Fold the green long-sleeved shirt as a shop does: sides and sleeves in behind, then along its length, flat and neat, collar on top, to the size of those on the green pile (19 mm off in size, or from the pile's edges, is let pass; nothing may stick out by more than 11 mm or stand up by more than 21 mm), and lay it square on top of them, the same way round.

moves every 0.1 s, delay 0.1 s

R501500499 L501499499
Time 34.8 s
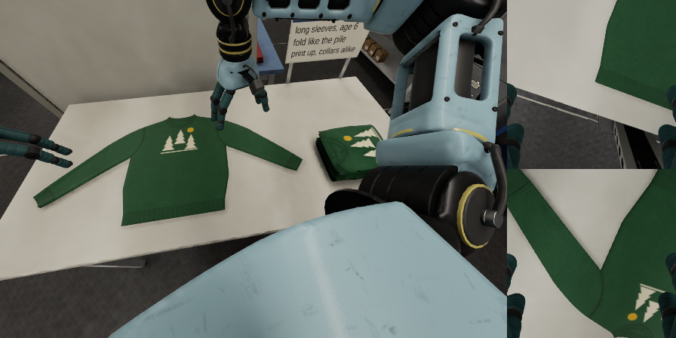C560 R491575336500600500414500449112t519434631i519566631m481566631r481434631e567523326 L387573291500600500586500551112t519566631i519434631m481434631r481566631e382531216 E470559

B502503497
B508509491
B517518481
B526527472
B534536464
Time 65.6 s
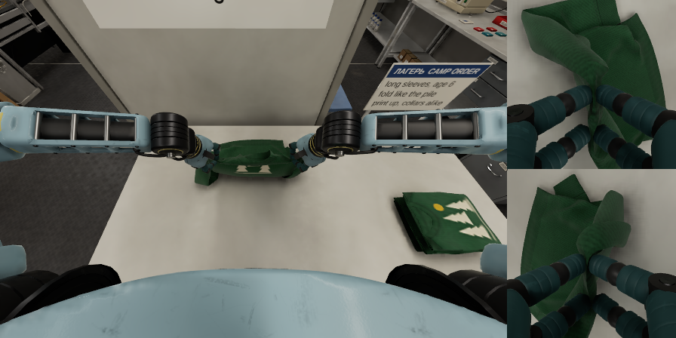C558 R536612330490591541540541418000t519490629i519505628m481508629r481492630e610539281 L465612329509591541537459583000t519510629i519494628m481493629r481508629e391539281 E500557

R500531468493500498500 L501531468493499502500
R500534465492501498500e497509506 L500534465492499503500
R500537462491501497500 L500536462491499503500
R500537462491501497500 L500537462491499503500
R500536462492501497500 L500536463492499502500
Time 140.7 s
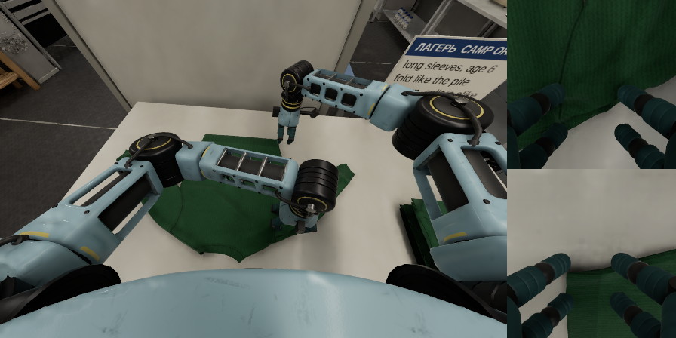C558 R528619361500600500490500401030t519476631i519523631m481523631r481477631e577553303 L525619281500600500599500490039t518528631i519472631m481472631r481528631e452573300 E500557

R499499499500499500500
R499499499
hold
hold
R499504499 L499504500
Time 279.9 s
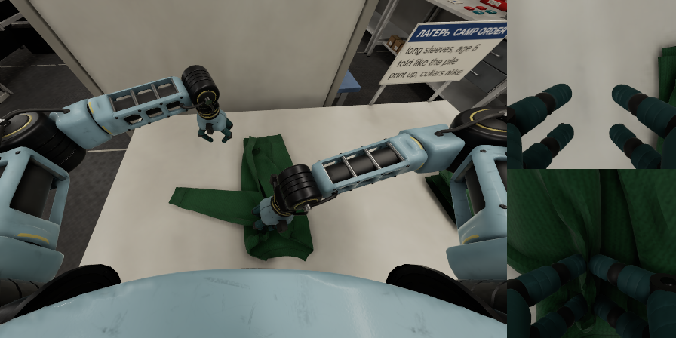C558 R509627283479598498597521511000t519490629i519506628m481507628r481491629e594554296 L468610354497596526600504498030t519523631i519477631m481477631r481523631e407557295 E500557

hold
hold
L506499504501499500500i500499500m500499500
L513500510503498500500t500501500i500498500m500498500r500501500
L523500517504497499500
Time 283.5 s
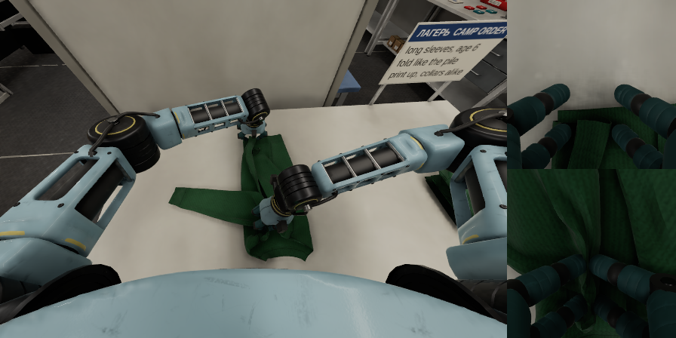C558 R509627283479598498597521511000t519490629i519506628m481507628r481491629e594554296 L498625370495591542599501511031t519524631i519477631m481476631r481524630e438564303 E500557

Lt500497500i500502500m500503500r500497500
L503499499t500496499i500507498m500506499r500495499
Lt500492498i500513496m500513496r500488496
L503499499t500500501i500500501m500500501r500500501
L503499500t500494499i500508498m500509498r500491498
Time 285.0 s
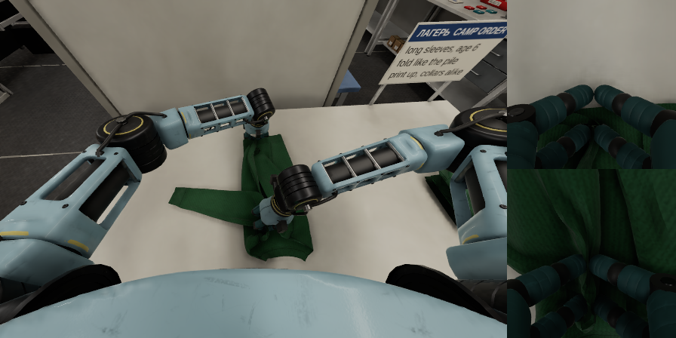C558 R509627283479598498597521511000t519490629i519506628m481507628r481491629e594554296 L501625370495591542599501511000t519509629i519495629m481492630r481509629e442564303 E500557

Lt500499502i500500503m500497502r500503502
L500500499i500500502m500497501
Lt500498501i500501502m500497501r500503501
Lt500495500i500504500
Lt500494500i500505500
Li500506499
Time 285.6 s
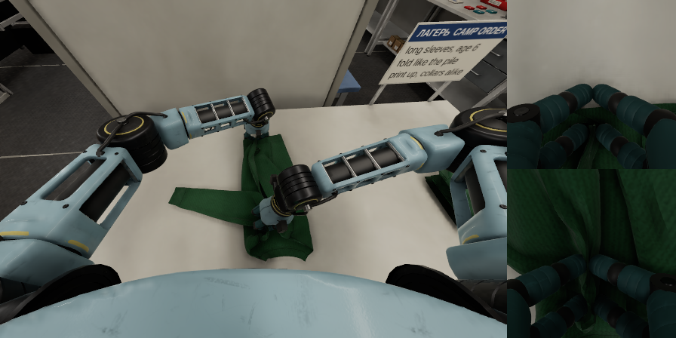C558 R509627283479598498597521511000t519490629i519506628m481507628r481491629e594554296 L501625370495591542599501511000t519507631i519494632m481490631r481512631e442564303 E500557

Lt500495499i500505499m500501500r500499500
Lt500488494i500518491m500515494r500485494
Lt500480487i500530480m500528484r500472485
Lt500474482i500539470m500534476r500466477
hold
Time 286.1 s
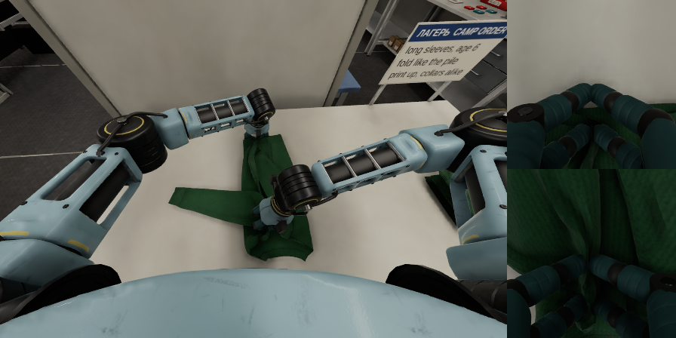C558 R509627283479598498597521511000t519490629i519506628m481507628r481491629e594554296 L501625370495591542599501511000t519504631i519495632m481493630r481508630e442564303 E500557

Lt500475484
L499498499
L497496499
L495493499
L492489499
L491486499
L490486499
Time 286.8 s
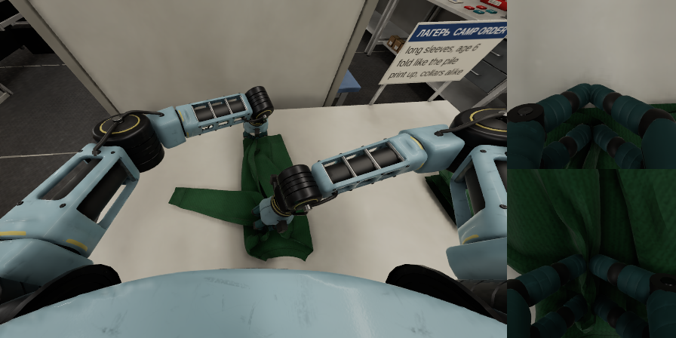C558 R509627283479598498597521511000t519490629i519506628m481507628r481491629e594554296 L500623370495591542599501511000t519504631i519495632m481493630r481508630e441564303 E500557

L491488499
L494491499
hold
L498497499
hold
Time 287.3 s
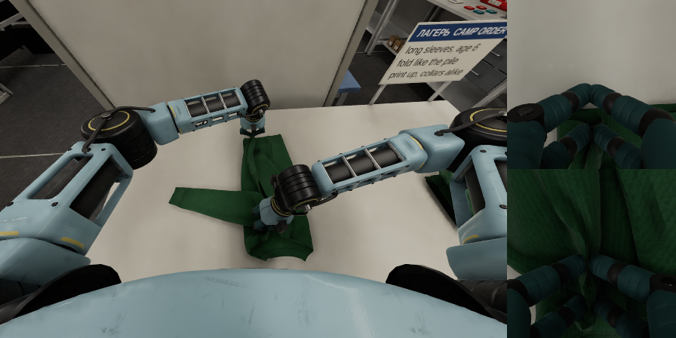C558 R509627283479598498597521511000t519490629i519506628m481507628r481491629e594554296 L497619370495591542599500511000t519504631i519495632m481493630r481508630e438562303 E500557

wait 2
L496496499
L492492499
L487488499499500499500
L484486498
L482486498
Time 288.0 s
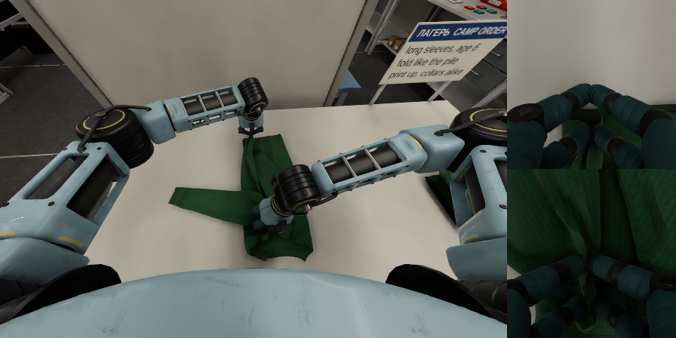C558 R509627283479598498597521511000t519490629i519506628m481507628r481491629e594554296 L495617370495591542599500511000t519504631i519495632m481493630r481508630e435561303 E500557

L482488498499500500500
L482493499
L482497499499500501500
L483501499499500502500
L483503499499499503500
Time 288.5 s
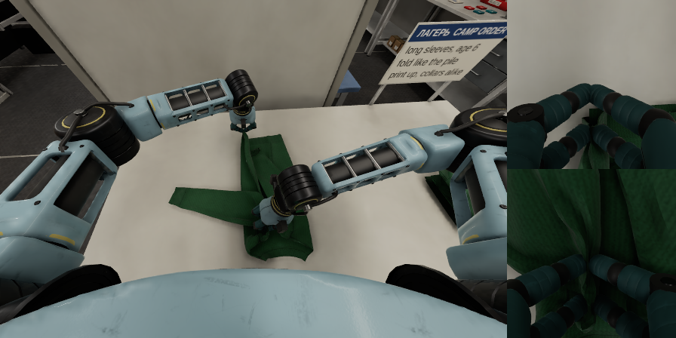C558 R509627283479598498597521511000t519490629i519506628m481507628r481491629e594554296 L489614370495591541599500511000t519504631i519495632m481493630r481508630e429559303 E500557

L486504498500499504500
L489503499500499504500
L495502499500499505500
L500501499500499505500
L505501499501499506500
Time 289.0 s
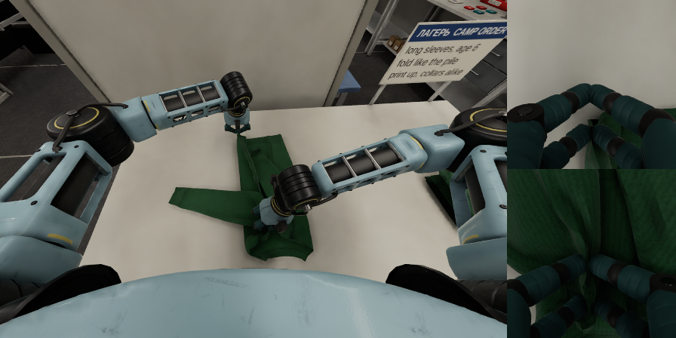C558 R509627283479598498597521511000t519490629i519506628m481507628r481491629e594554296 L483615370491591540599505512000t519504631i519495632m481493630r481508630e427559302 E500557

L509501499502499506500
L511501499502498507500
L513501500502498508500
L514501500502498508500
L515501500502498509500
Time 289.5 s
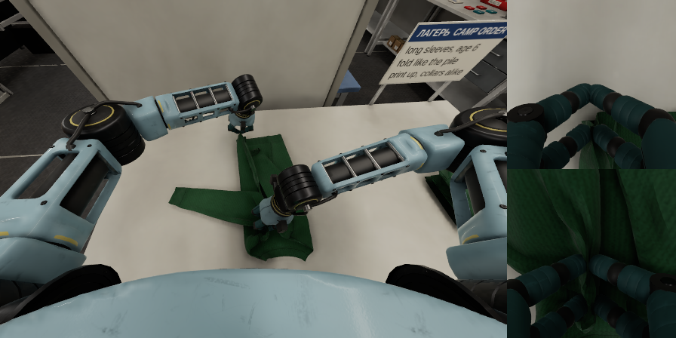C558 R509627283479598498597521511000t519490629i519506628m481507628r481491629e594554296 L486616370482589541598513514000t519504631i519495632m481493630r481508630e434559303 E500557

L515502500503498509500
L516503500503498510500
L516506500503498511500
L517507500503498512500
L516508500503498511500
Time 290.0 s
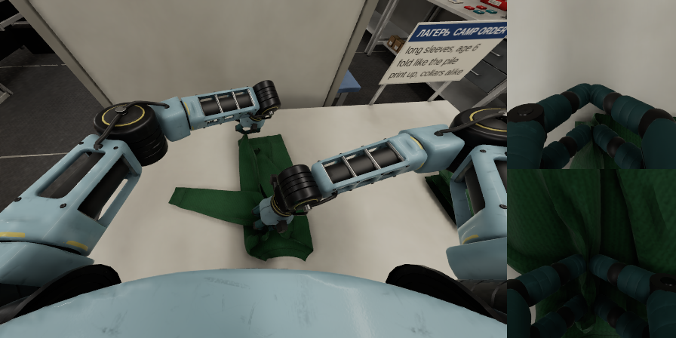C558 R509627283479598498597521511000t519490629i519506628m481507628r481491629e594554296 L492617371470585543595525517000t519504631i519495632m481493630r481508630e446559304 E500557

L515508500503499510500
L513508499502499508500
L510507499502499506500
L508507499502499505500
L507507499502499504500
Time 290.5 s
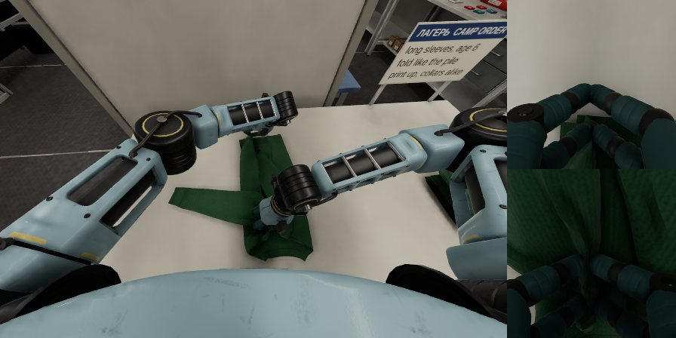C558 R509627283479598498597521511000t519490629i519506628m481507628r481491629e594554296 L497620371458579544591537520000t519504631i519495632m481493630r481508630e461561300 E500557

L506506499
L504504499501500502500
L502502499
hold
hold
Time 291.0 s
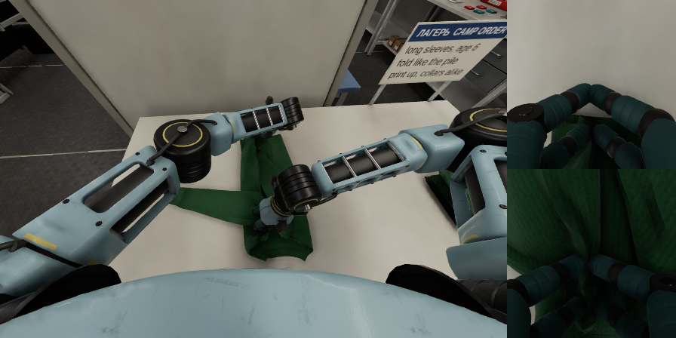C558 R509627283479598498597521511000t519490629i519506628m481507628r481491629e594554296 L500623372455577545589540521000t519504631i519495632m481493630r481508630e468563297 E500557

hold
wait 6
L500501499
L500502499
L501502499
L502502499t500478486i500535474m500530480r500471481
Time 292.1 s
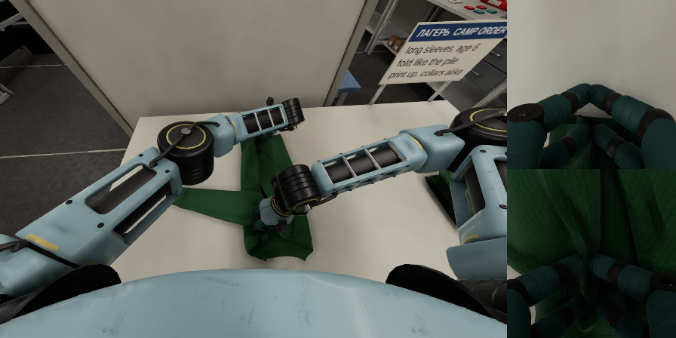C558 R509627283479598498597521511000t519490629i519506628m481507628r481491629e594554296 L500623372454577545589540521000t519504631i519495632m481493630r481508630e469564297 E500557

L502501499m500529480
L503500498t500477486i500536473m500531479r500470480
L502499499t500483490i500528481m500524486r500476486
Lt500497497i500509493m500508496r500491496
L501498499t500508500i500494498m500495501r500504501
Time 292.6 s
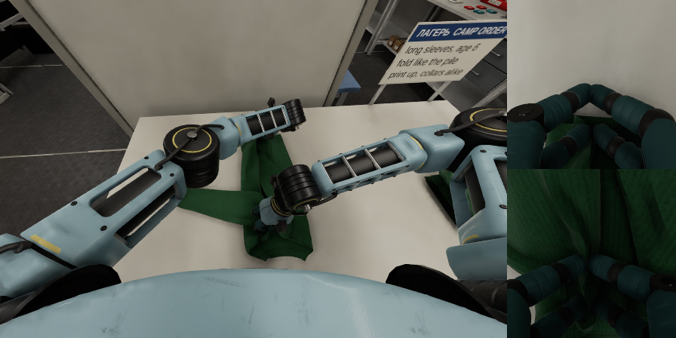C558 R509627283479598498597521511000t519490629i519506628m481507628r481491629e594554296 L501624372454577545589540521000t519504631i519494632m481493630r481508630e472564295 E500557

Li500493499m500495501
L500498498t500509501i500491500m500490501r500508501
Lt500507501i500493501m500492501r500507501
Lt500506500i500494500
Lt500503500
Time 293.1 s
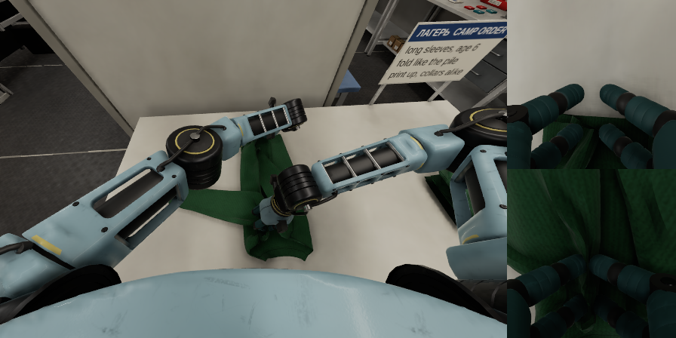C558 R509627283479598498597521511000t519490629i519506628m481507628r481491629e594554296 L502624372454577545589540521013t519515631i519486631m481484631r481515631e473564295 E500557

hold
Li500499500
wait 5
L498499498
hold
hold
hold
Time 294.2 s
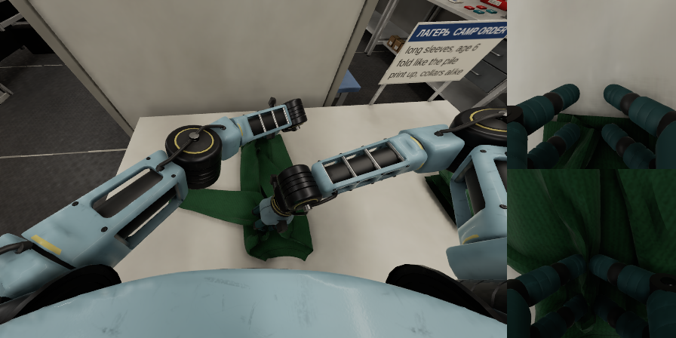C558 R509627283479598498597521511000t519490629i519506628m481507628r481491629e594554296 L502624372454577545589540521018t519517631i519483631m481483631r481517631e473564295 E500557

hold
L499497502501500499500
L499494506502501498500t500501500i500499500r500501500
L499491509504502497500
L498488511504502496500m500499500
L498487511504502495500
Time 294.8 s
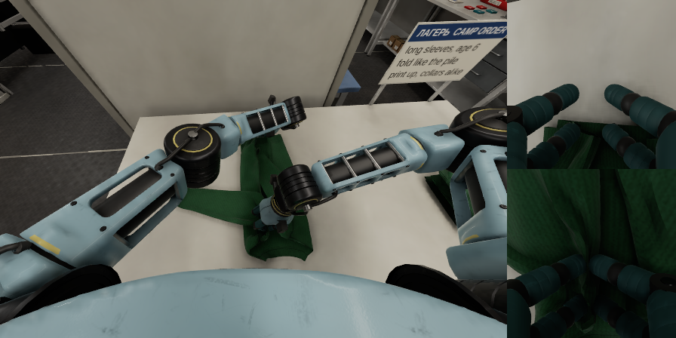C558 R509627283479598498597521511000t519490629i519506628m481507628r481491629e594554296 L502622374456576547590538521019t519518631i519482631m481483631r481517631e473564295 E500557

L497486508503502494500t500501500i500499500m500498500r500502500
L494485503501503493500
L489483497498503492500t500503500i500497500m500498500r500503500
L481482491494504491500t500502500
L473481487490504491500t500503500i500497500m500497500r500503500
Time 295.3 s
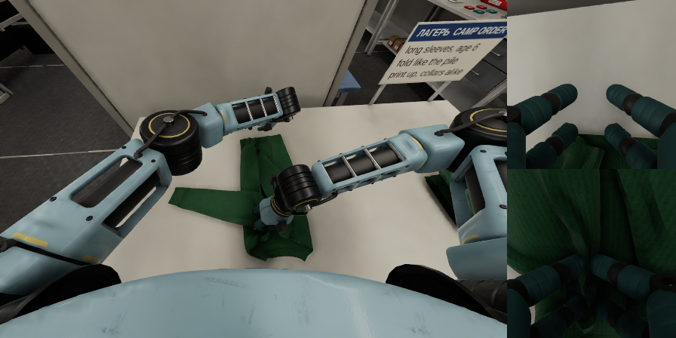C558 R509627283479598498597521511000t519490629i519506628m481507628r481491629e594554296 L501617376465579550593530519023t519520631i519481631m481481632r481520631e463560300 E500557

L466482482487505490500
L462482479486505490500t500503500i500497500m500497500r500502500
L460485476485505491500t500502500i500498500r500502500
L460488475486505492500i500498500
L460493473486504493500
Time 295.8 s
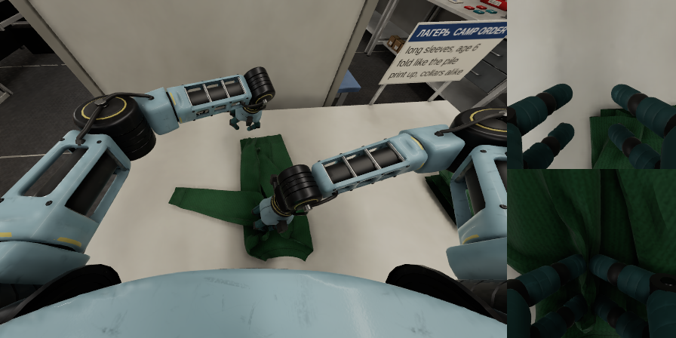C558 R509627283479598498597521511000t519490629i519506628m481507628r481491629e594554296 L488611369478590539598520508030t519523631i519477631m481477632r481523631e440555304 E500557

L460496472487504494500t500501500i500499500m500499500r500501500
L459499468487504494500
L457500465487504495500t500501500i500499500m500498500r500501500
L455501460487504495500
L454501457487504495500t500501500i500499500r500501500
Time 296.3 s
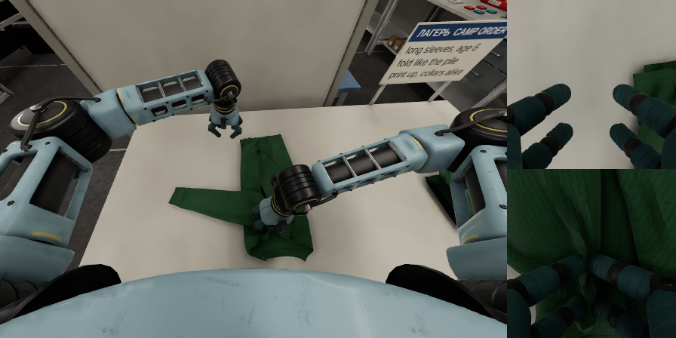C558 R509627283479598498597521511000t519490629i519506628m481507628r481491629e594554296 L473609357488596525599512500032t519524631i519476631m481476632r481524631e419555300 E500557

L454502455487505495500
L455502453487505495500i500499500r500501500
L456503452488505496500
L458503452489504496500
L461503453490504497500
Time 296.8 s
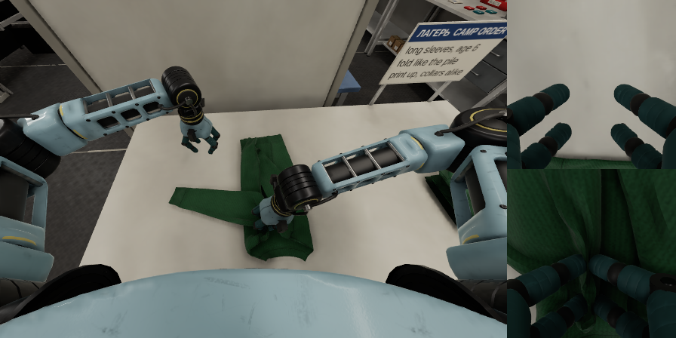C558 R509627283479598498597521511000t519490629i519506628m481507628r481491629e594554296 L456610340496599511600505492034t519525631i519475631m481475632r481525632e399556290 E500557

L465504455491504497500
L470504458493504498500
L475504460494503499500
L480506462496502499500
L484508464497502500500
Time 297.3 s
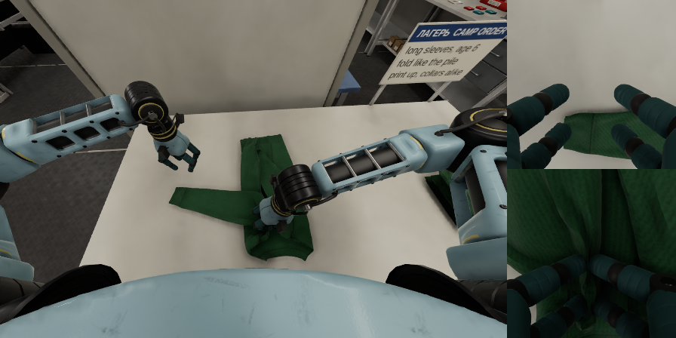C558 R509627283479598498597521511000t519490629i519506628m481507628r481491629e594554296 L444612324500600502599500487034t519525631i519475631m481475632r481525632e386556276 E500557

L487511466499502500500
L489514467499502500500
L490516469499502500500
L492516471499502500500
L494515475
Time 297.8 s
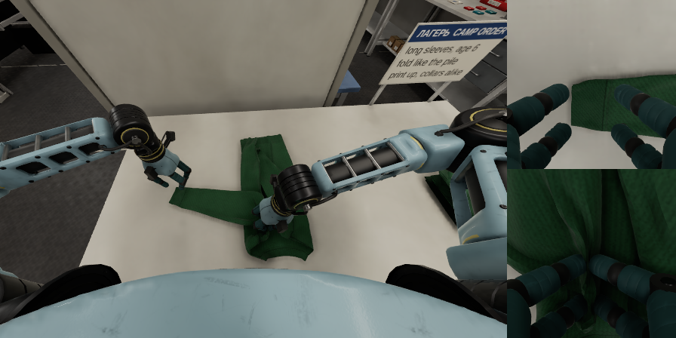C558 R509627284479598498597521511000t519490629i519506628m481507628r481491629e594554296 L439616311500600500599500484034t519525631i519475631m481475632r481525632e379556265 E500557

L496512480
L498508487
L500504493
hold
hold
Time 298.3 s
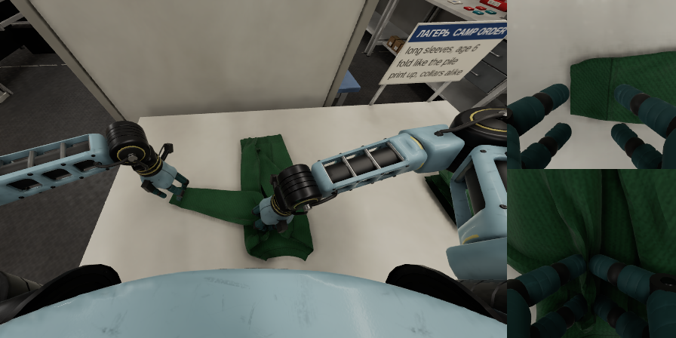C558 R509627284479598498597521511000t519490629i519506628m481507628r481491629e594554296 L438620305500600500599500483034t519525631i519475631m481475632r481525632e377557259 E500557

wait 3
L501500499
L502500500
hold
L502500500
hold
hold
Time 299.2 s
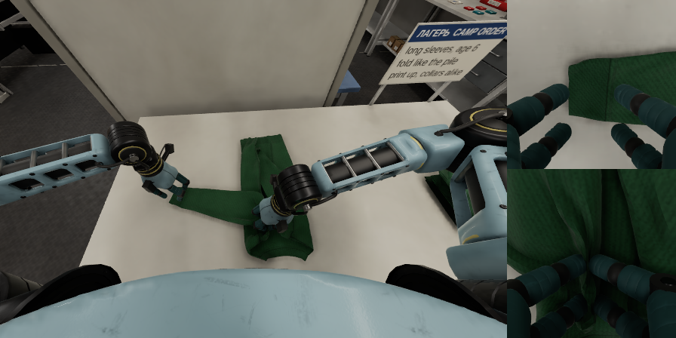C558 R509627284479598498597521511000t519490629i519506628m481507628r481491629e594554296 L438621305500600500599500483034t519525631i519475631m481475632r481525632e377557260 E500557

hold
L501503499
L502507499
L503512499
L503515499500499500500
L503516499
L502515500
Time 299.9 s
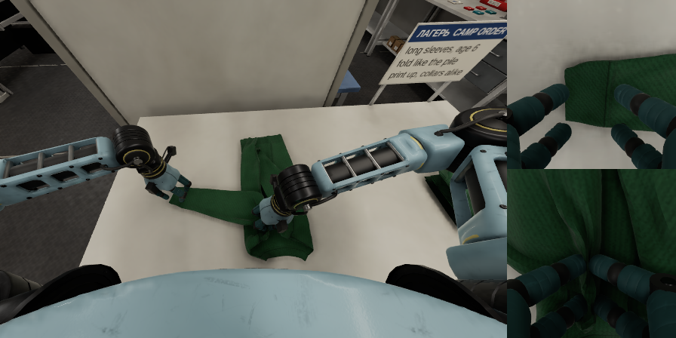C558 R509627284479598498597521511000t519490629i519506628m481507628r481491629e594554296 L439624305500600500599500483034t519525631i519475631m481475632r481525632e378558261 E500557

L501513499
L501511499
L501509499
L501507499
hold
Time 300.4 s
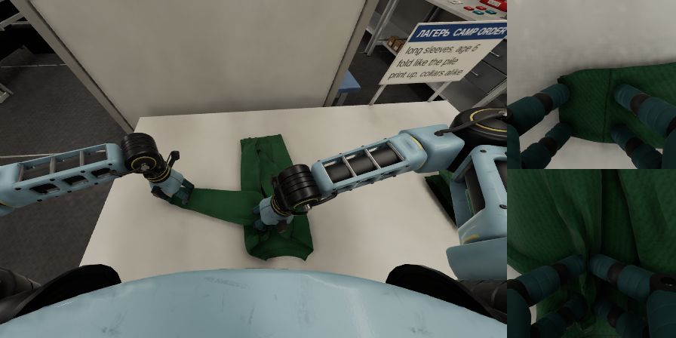C558 R509627284479598498597521511000t519490629i519506628m481507628r481491629e594554296 L439629305500600500599500484034t519525631i519475631m481475632r481525631e378560261 E500557

L501505499500499500500t500499500i500501500m500502500r500498500
L502505499t500496499i500506499m500507499r500493499
L504505499t500492498i500513497m500514497r500487497
L504505499500500500500t500486495i500521492m500522492r500479492
L504504498t500481493i500528488m500528487r500472487
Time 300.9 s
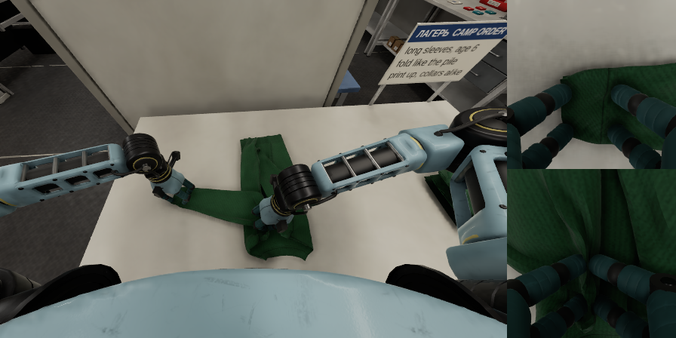C558 R509627284479598498597521511000t519490629i519506628m481507628r481491629e594554296 L439629306500600500599500485026t519521630i519479630m481479630r481520630e378560262 E500557

Li500522490m500522490r500478489
L503501498t500491498i500512496m500514495r500485494
Lt500493499i500510497m500513496r500487495
L503501499t500490497i500513494m500516493r500484492
L503501499t500489496i500515493m500517492r500482491
